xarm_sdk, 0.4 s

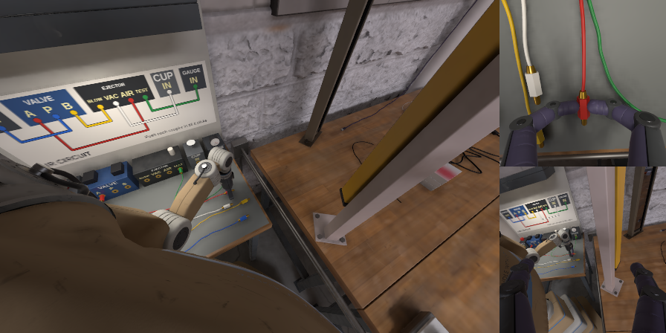R 241 -256 544, 45 78 -44, 76 -59 -27, 126, tips 0 -74 146, 0 74 147. L 377 296 8, 0 0 -100, 62 79 0, 9, tips 0 14 130, 0 -12 130. Base. Head 27 51. Camera 81 33 671, 56 29 -78, 45 -89 0
right.set_servo_cartesian([241.4, -255.7, 543.7, -148.6, -59.2, 24.3])
right.set_gripper_position(850)
right.move_thumb(0.0, -74.4, 146.1)
right.move_index(0.0, 73.7, 146.7)
left.set_servo_cartesian([377.4, 295.7, 7.8, -179.9, 0.1, 142.0])
left.set_gripper_position(60)
left.move_thumb(0.0, 13.6, 129.7)
left.move_index(0.0, -11.8, 130.1)
base.move(0.0, 0.0, 0.0)
head.move(27.0, 50.9)

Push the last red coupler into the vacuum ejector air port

right.set_servo_cartesian([241.1, -255.8, 543.8, -148.6, -59.3, 24.3])
right.move_index(0.0, 73.6, 146.7)
left.set_servo_cartesian([371.6, 311.1, 39.1, -184.0, 6.0, 149.1])
left.set_gripper_position(0)
left.move_thumb(0.0, 8.4, 126.7)
left.move_index(0.0, -4.9, 126.3)
base.move(0.1, 0.2, 0.0)
